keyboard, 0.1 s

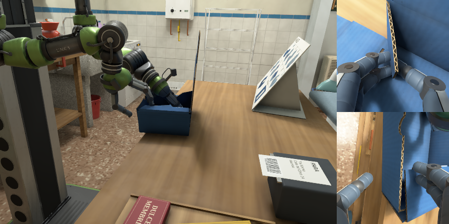R -89 279 741, 53 82 22, 84 -54 3, 62, tips 0 -39 145, 12 38 146, -12 43 149. L 49 321 873, 65 72 25, 33 4 -94, 0, tips 0 6 145, 12 -10 145, -12 -6 145. Base. Camera 1206, 1 37 93, 100 -3 0

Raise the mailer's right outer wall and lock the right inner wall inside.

R> f3 s5 k5 q6 l1 x2 middle 0 -1 -1
